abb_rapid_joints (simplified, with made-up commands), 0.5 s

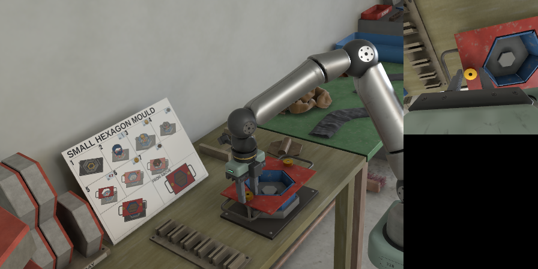R joints 112 32 77 106 -33 70 -109, 305 -370 905, 0 0 -100, -99 10 0, 39. Torso joints 353. Base. Camera 1127 289 1660, -63 -62 -46, -65 75 -11
MoveAbsJ [111.9,31.6,76.8,105.7,-33.1,69.8,-108.8], v10, fine, tool0;
g_MoveTo 39.0;
Set_torso [353.3];
Set_base [0.0,0.0,0.0];

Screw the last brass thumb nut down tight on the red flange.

MoveAbsJ [114.5,43.2,88.3,105.9,-44.7,77.3,-155.2], v100, fine, tool0;
Set_torso [354.4];
Set_base [-0.1,0.0,0.0];
